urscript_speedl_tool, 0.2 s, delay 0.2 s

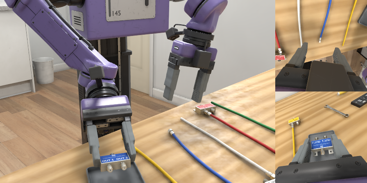R -45 302 508, 22 50 -84, -97 0 -25, 54. L 106 256 703, -21 97 -8, -89 -22 -39, 70. Camera 362, 0 33 94, 100 1 0

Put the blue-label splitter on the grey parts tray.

speedl(in_tool([-0.042, -0.001, 0.033, 0.00, 0.00, 0.00]), a=5) # right
rq_move(135) # right
speedl(in_tool([0.001, -0.001, -0.001, 0.00, 0.00, 0.00]), a=5) # left
rq_move(65) # left
